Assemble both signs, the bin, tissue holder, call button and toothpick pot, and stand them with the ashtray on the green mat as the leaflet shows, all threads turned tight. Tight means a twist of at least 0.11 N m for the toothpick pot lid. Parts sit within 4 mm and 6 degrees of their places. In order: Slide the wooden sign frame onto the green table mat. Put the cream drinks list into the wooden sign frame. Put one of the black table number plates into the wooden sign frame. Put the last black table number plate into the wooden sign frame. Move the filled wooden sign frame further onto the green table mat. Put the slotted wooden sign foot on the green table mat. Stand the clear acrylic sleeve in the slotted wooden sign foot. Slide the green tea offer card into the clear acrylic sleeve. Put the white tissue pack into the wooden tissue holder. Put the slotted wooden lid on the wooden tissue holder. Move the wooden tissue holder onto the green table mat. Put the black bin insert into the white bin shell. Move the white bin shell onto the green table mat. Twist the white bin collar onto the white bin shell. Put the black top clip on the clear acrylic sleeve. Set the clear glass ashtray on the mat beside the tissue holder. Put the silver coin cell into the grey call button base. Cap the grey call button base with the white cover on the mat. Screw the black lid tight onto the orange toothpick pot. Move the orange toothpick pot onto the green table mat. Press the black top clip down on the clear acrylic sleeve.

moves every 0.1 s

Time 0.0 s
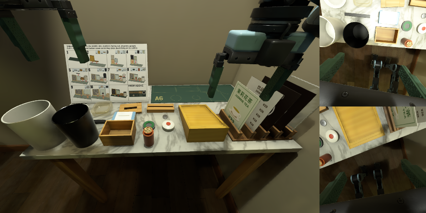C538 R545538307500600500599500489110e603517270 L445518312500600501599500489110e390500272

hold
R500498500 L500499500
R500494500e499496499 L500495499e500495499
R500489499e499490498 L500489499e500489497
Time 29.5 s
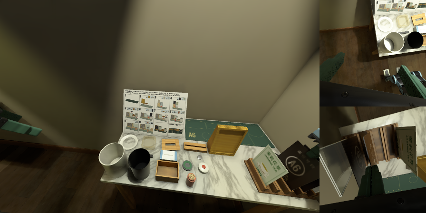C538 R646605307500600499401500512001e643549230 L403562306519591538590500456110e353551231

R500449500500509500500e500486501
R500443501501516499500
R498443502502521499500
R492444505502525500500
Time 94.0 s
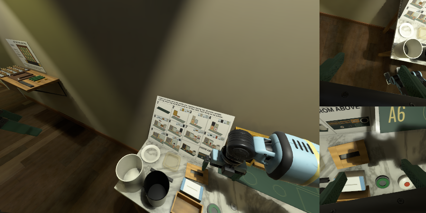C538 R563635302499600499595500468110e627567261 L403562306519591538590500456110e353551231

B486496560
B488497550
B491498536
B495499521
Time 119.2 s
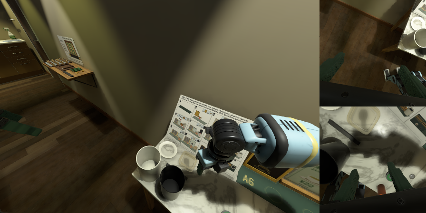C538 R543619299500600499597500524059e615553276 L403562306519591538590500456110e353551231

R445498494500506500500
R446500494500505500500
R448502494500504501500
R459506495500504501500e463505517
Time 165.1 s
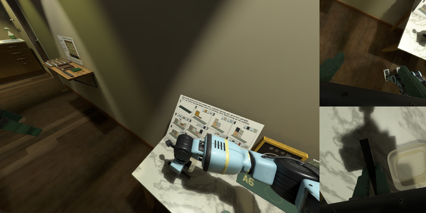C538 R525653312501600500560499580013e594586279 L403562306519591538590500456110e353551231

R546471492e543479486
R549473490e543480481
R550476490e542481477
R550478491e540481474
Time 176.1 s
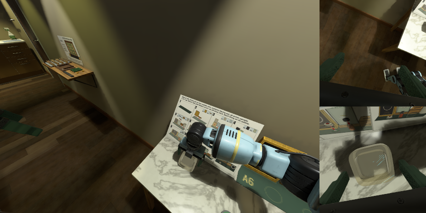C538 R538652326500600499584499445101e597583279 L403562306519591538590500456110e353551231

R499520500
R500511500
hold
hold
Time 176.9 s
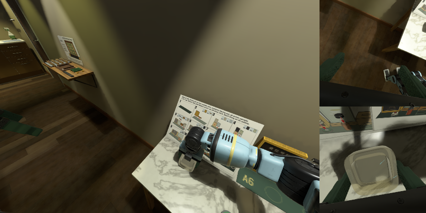C538 R538658326501600499584499446085e596585279 L403562306519591538590500456110e353551231

R500500500500500500490
R500500500500500500490
R500500500500500500490
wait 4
R502492498
R507486494e512490499
R520485486
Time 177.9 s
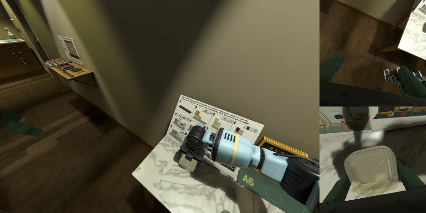C538 R539655325501600500584499446085e598583278 L403562306519591538590500456110e353551231

R533489476
R541493470
R544495468500501500500
R544497467
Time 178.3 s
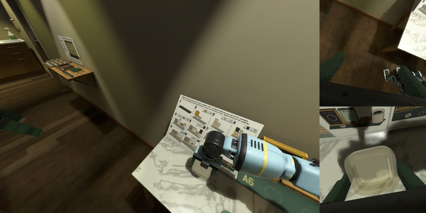C538 R555652313501600500584499445085e615580267 L403562306519591538590500456110e353551231

R544498467499501500500e538487464
R545498467e535484463
R546498468499501500500e532484460
R546499468e529483458
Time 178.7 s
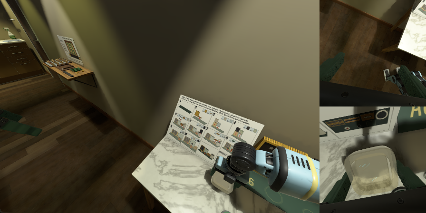C538 R575651299500600499583499444085e631574251 L403562306519591538590500456110e353551231

R546499469500501500500e525481457
R546499471
R547498472500501500500
R549499473
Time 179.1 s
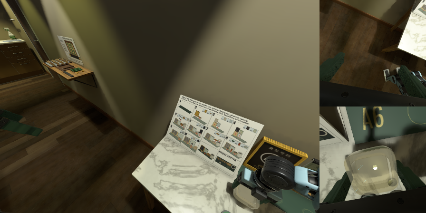C538 R595651287500600499582499443085e641566232 L403562306519591538590500456110e353551231

R550498474500501499500
R550498475
R550498476500501500500
R551499478
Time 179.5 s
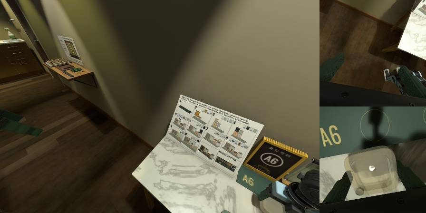C538 R617650276500600499582499442085e645556216 L403562306519591538590500456110e353551231

R551499479499501500500
R551498480
R552498481500501499500
R553498482
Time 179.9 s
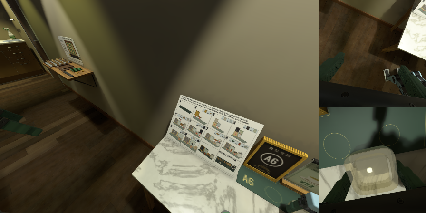C538 R639650267500600499581499441085e645549206 L403562306519591538590500456110e353551231

R553498483500501499500
R553499483500501500500
R552500482500501500500
R552501483
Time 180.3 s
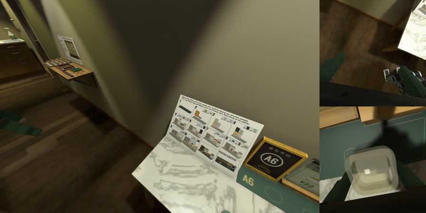C538 R661650260500600499580499440085e644546203 L403562306519591538590500456110e353551231

R549503484500501499500
R536508488
R522510492
R510507497
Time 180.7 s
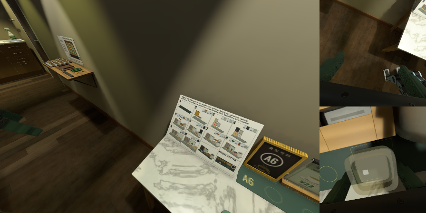C538 R677653255500600499580499440085e645549205 L403562306519591538590500456110e353551231

hold
hold
hold
R499503500499500501500
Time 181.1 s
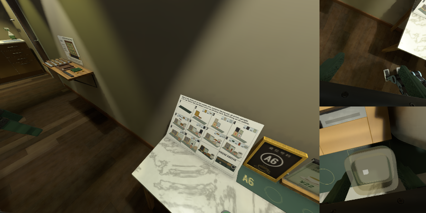C538 R678653255501600499580499440085e645549206 L403562306519591538590500456110e353551231

R499507499
R499509499499500501500
R500506499
R499503500
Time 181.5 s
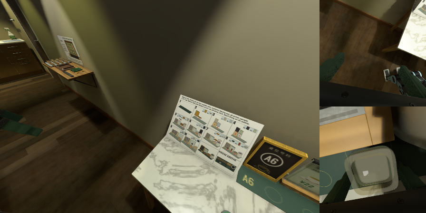C538 R678657254499600497580499440085e645551208 L403562306519591538590500456110e353551231

R500501500
hold
hold
R500501500499500501515
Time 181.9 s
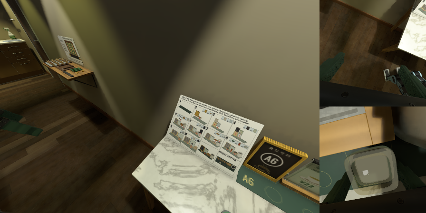C538 R678657254499600498580499440085e645551208 L403562306519591538590500456110e353551231

hold
hold
hold
R500494500
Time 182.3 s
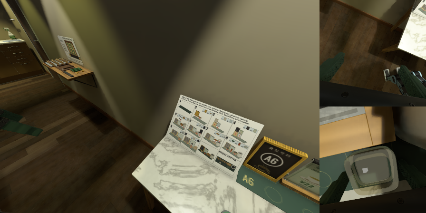C538 R678657254498600497580499440100e645552208 L403562306519591538590500456110e353551231

R500484500
R493477504500499499500
R479478512500497500500
R465482518500495500460
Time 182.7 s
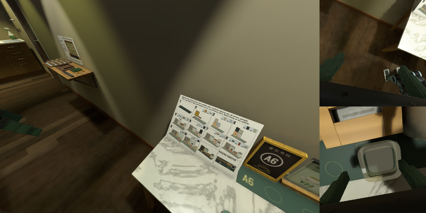C538 R674649257499600497581499441100e645547204 L403562306519591538590500456110e353551231

R457485523500494500460
R452488526500493500460
R451490526500493500460
R451491526501493500471
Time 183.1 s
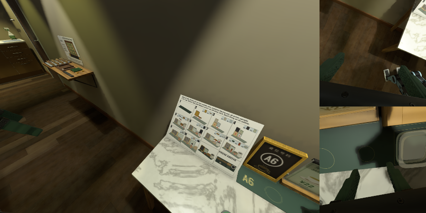C538 R652643268500600497587498450048e645546204 L403562306519591538590500456110e353551231

R451493527501493501500
R456497523500494501500
R466502518500496500500
R479504511500498500500
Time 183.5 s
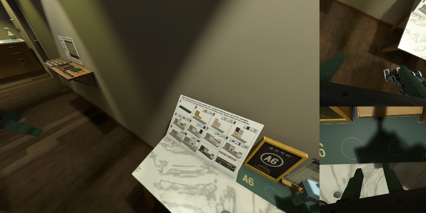C538 R635642277500600498590499457041e645551210 L403562306519591538590500456110e353551231

hold
hold
R500500500
hold
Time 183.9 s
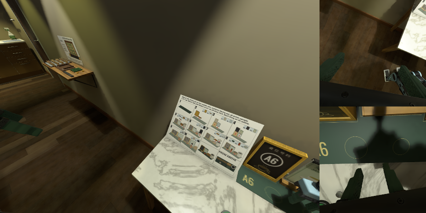C538 R634643278500600498590499457041e645552211 L403562306519591538590500456110e353551231

B500501496
B498503485
B496506469
B493510453
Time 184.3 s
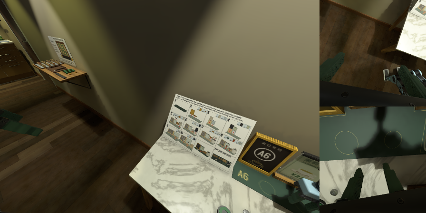C538 R634643278500600498590499457041e645552214 L403562306519591538590500456110e353551229

B492513441
B491514434
R500500500 B491515430
B491515430
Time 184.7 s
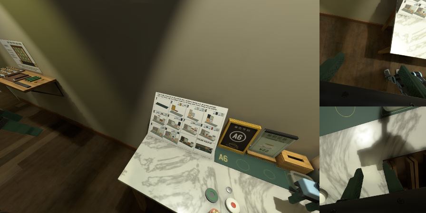C538 R634643278500600498590499457041e646552216 L403562306519591538590500456110e353551228

B492514435
B493511444
B494509456
B496506470
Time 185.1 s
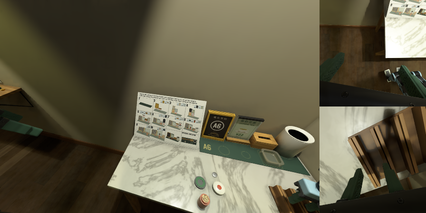C538 R634643278500600498590499457041e645552213 L403562306519591538590500456110e353551230

B498503487
hold
hold
hold
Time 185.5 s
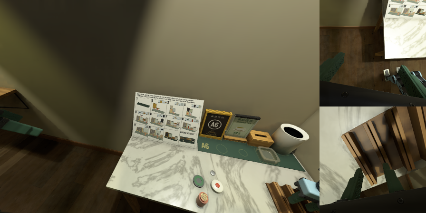C538 R634643278500600498590499457041e645552211 L403562306519591538590500456110e353551231

hold
hold
R491501505500498500500
R480502511500495500500
R469503517500491500500
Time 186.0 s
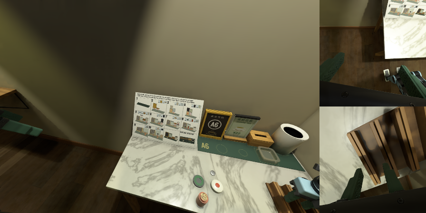C538 R630643280500600498592499461041e645554213 L403562306519591538590500456110e353551231

R461503521500489500500
R456504523500486500500
R455504524501485500500
R455504525501484500500
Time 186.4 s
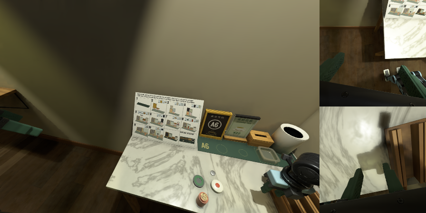C538 R612645289500600499598499479041e643563224 L403562306519591538590500456110e353551231

R455504525500484500500
R456504524500483500500e486520536
R456504524501483500500e483518537
R455505524501484500500e480518537
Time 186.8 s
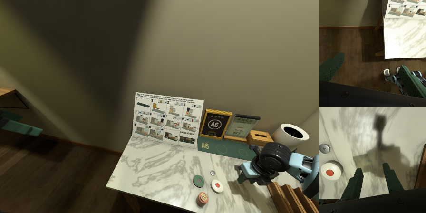C538 R593646300501600499600499504041e637572240 L403562306519591538590500456110e353551231

R455506524500485500500e477518537
R457507523500486499500e475517536
R459508522501487500500e475515533
R468510517501491500500
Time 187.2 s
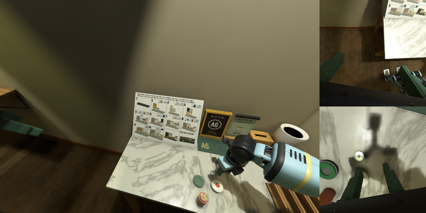C538 R574650309501600500597499525041e626579255 L403562306519591538590500456110e353551231

R480511511500494500500
R491507505
R497503501
hold
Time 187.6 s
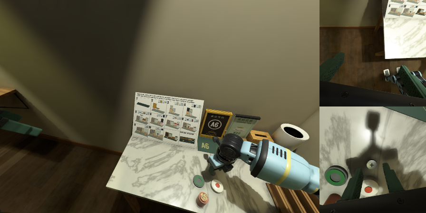C538 R569652312501600500595499530041e622582259 L403562306519591538590500456110e353551231

hold
R500508499
R499516499
R499518499
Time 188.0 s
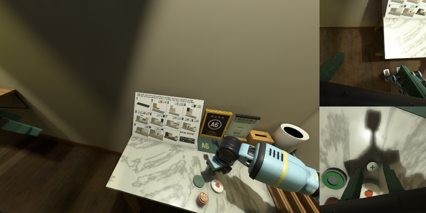C538 R568657312501600500595499530041e621583259 L403562306519591538590500456110e353551231

R500514500
R500508500
hold
hold
R500500500500500501460
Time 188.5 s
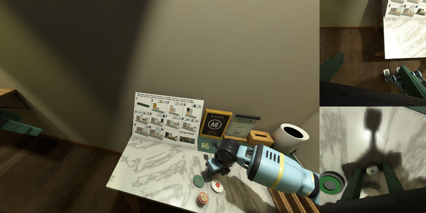C538 R568660312501600500595499530041e620585259 L403562306519591538590500456110e353551231

hold
hold
hold
hold
hold
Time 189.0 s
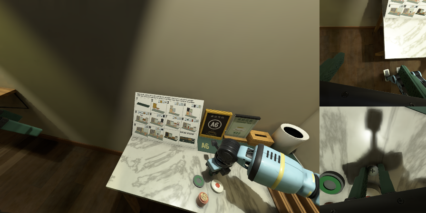C538 R568660312500600500595500530022e620585259 L403562306519591538590500456110e353551231

R499488500500495500500
R496477499500489501500
R488474496501479503500
R479480491502469505500
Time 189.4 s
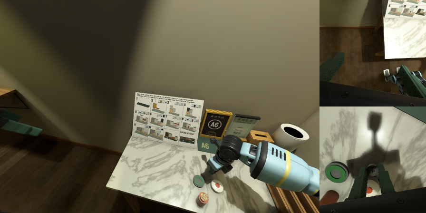C538 R566652311498600500589502546022e622582259 L403562306519591538590500456110e353551231

R473487490504464505500
R469496488504462505500e498497504
R467502487505461506500e496500505
R468505488506463505500e495503504
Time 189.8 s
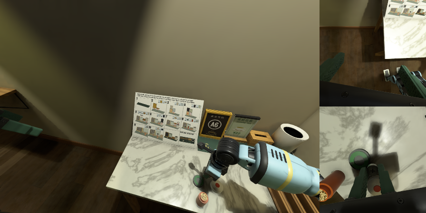C538 R553649306489599503551503586022e621581260 L403562306519591538590500456110e353551231

R475511490505472504500
R483514494504481503500
R492511496502490502500
hold
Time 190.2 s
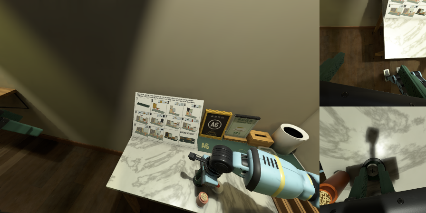C538 R546654303483599504521500598022e619584261 L403562306519591538590500456110e353551231

hold
hold
R503504500
R506507499
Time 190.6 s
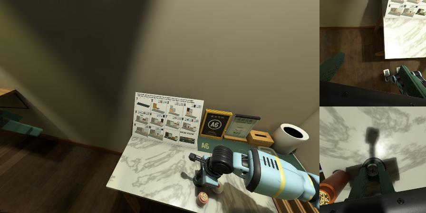C538 R546655303483598504521500598022e619584261 L403562306519591538590500456110e353551231

R505506499
R503503500
R502502500
R503501499500500499500
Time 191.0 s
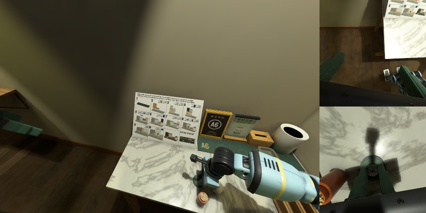C538 R548657303483598504521500598022e620584260 L403562306519591538590500456110e353551231

R502501499498500494500
R500501500497500489500
R498501501497500488500
R498501501497500490500
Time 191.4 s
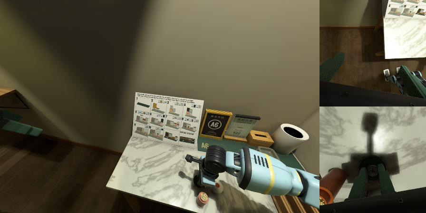C538 R548657303497600500521500598022e616585264 L403562306519591538590500456110e353551231

R499501500
hold
hold
hold
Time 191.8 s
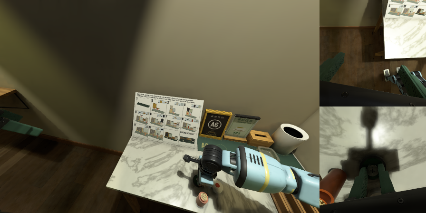C538 R548657303500600499521501598022e613585266 L403562306519591538590500456110e353551231

R500500500500500500515
R500500500500500500511
hold
hold
R500499500
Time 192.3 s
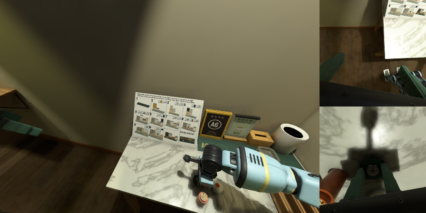C538 R548657303500600499521501598033e613585266 L403562306519591538590500456110e353551231

R502492502
R506484504500500500537
R516483511
R526486515
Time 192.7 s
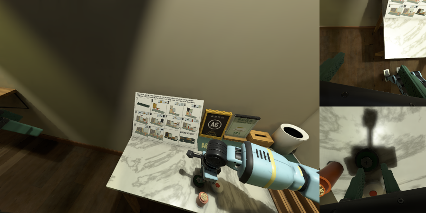C538 R552652306500600500521500598033e616582266 L403562306519591538590500456110e353551231

R532488511
R531491500500500499500
R526493484e521488481
R519496472e522489478
